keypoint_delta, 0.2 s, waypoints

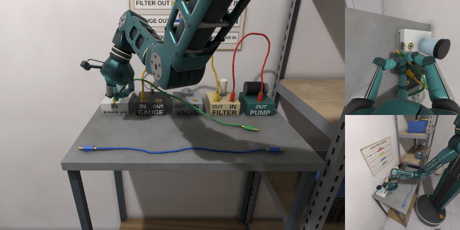R -186 288 734, -20 85 48, 45 -35 82, 1, tips 0 0 146, 12 7 151, -11 6 152. Base. Camera 384, 0 45 90, 100 0 0

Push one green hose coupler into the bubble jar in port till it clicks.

R495500502503496513502487521t500505497i479488485m522487485 B500500500
